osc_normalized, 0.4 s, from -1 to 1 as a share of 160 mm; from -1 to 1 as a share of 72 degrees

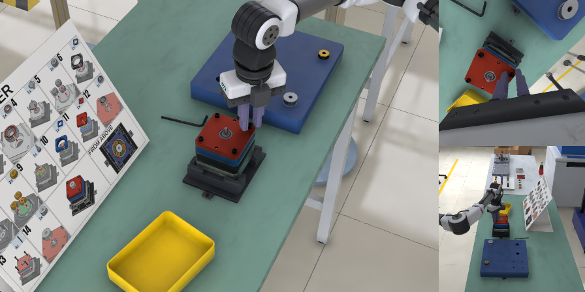R 680 208 119, 0 1 -100, -53 -85 0, 17. Camera 203 979 1024, 39 -55 -73, -81 -59 1

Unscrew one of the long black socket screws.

[0.001, 0.001, 0.000, 0.006, 0.003, -0.650, 0.70]
